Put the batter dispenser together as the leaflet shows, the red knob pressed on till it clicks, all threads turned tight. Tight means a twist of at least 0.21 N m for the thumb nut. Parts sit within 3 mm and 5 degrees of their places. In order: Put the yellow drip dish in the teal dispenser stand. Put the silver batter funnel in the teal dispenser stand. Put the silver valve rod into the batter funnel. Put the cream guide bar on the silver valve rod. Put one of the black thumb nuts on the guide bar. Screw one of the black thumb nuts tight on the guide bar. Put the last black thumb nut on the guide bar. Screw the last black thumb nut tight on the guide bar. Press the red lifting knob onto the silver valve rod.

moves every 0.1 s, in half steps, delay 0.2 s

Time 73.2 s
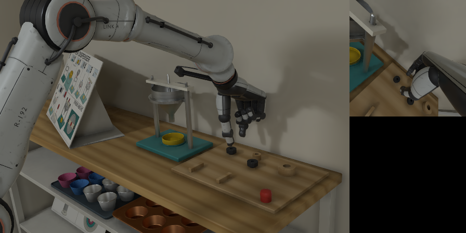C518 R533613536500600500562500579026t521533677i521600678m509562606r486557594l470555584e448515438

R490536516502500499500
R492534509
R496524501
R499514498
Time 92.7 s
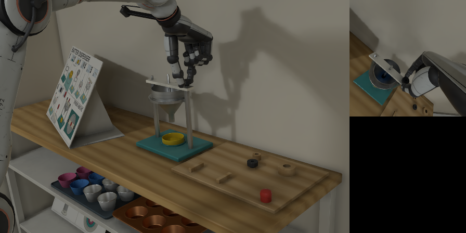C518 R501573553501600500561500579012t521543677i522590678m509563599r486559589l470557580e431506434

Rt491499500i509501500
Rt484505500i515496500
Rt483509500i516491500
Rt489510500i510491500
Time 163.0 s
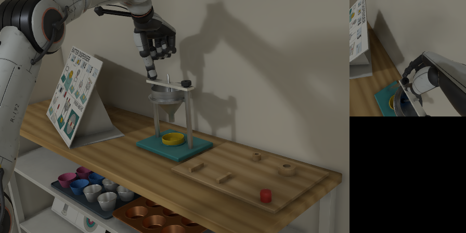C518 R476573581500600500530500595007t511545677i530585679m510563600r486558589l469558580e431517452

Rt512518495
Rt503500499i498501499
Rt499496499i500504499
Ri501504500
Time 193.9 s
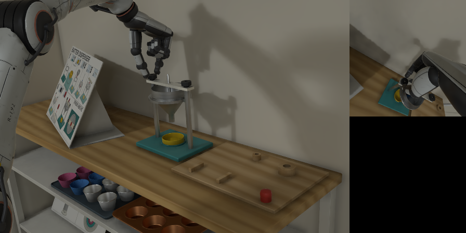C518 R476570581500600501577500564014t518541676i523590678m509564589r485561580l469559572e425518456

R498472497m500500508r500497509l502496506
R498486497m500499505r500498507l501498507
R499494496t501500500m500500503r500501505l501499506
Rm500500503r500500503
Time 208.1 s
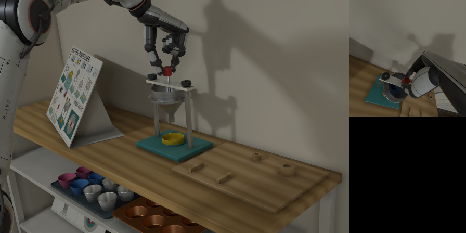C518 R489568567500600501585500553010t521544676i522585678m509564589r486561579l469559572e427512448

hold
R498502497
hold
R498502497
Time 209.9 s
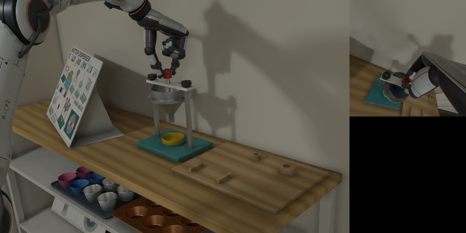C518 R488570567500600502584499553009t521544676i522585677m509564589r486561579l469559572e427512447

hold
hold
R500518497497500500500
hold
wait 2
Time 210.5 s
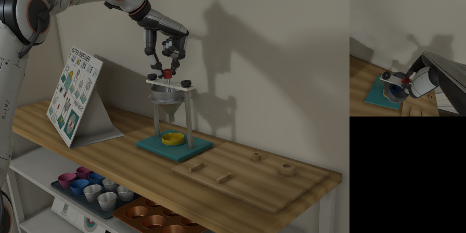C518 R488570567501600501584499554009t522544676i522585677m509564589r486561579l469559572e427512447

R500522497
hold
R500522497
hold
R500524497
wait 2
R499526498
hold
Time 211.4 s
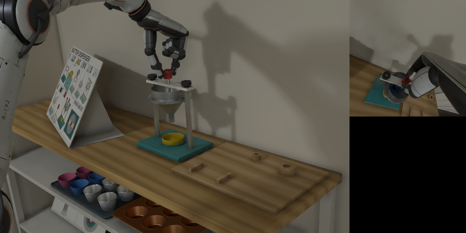C518 R489570567501600501584498554009t521544676i522585677m509564589r486561579l469559572e427512447

hold
R500508497t501515496i502484495
R500516497t501500500i500499500
Rt500499500i500501500
R499508496t500499500i500502500
R499486496t500498500i500502500
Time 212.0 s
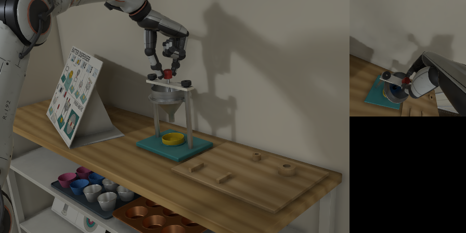C518 R489572567500600500584500553011t522543676i522586678m509564589r486561579l469559572e427513448

R498472494t500497500i500503500
R496462488t500492500i499510500m500497504r500498505l501498503
R491452476t500491500i499512500m500499505l501497505
R483456452t500494500m500499510r500497509l501497508
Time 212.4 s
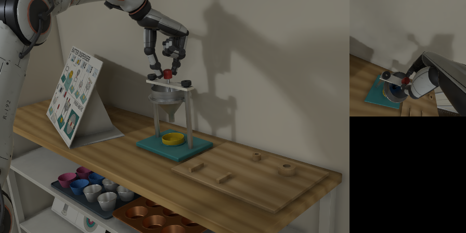C518 R488569567500600500584499554015t521540676i522590678m509564589r486561580l469559572e427512448

R474464429i500503500r500499506
R468474418t500500501m500500508r500500505l500500504
R469478420t500500501m500499505r500500503l501500502
R472486436m499500503r500500503l501500503
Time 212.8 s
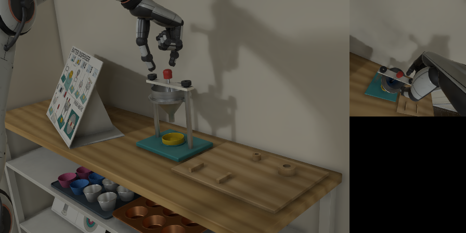C518 R484560554501600501584499554027t521533676i521601678m509562601r486558590l469556581e422504434

R478492456m499500502
R485498474r500499502l500500502
R492498486
hold
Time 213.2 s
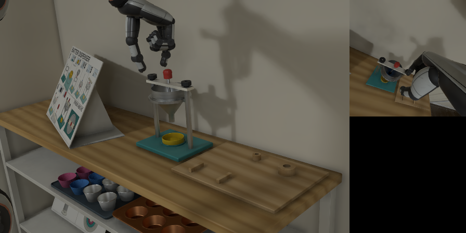C518 R479558544501600501584499554027t521533677i522601678m509561604r486558593l470556584e418499423

hold
hold
hold
hold
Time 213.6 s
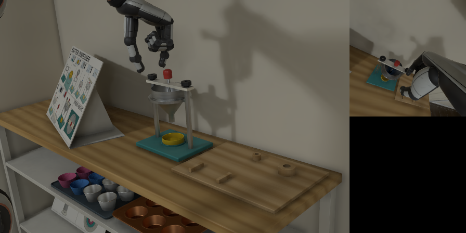C518 R479558543501600500584499554026t521533677i522601678m509561605r486557594l469556585e418499423

hold
hold
hold
hold
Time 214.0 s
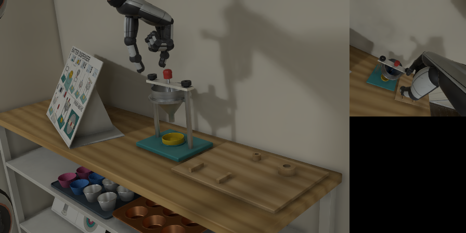C518 R479558543500600500584499554026t521533677i522601678m509561605r486557594l469556585e418499423

hold
hold
hold
hold
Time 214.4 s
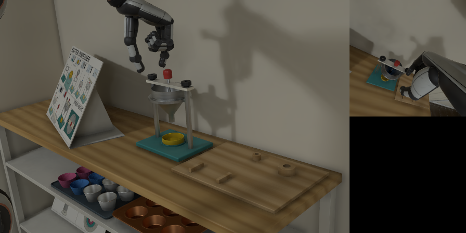C518 R479558543500600500584499554026t521533677i522601678m509561605r486557594l469556585e418499423

done
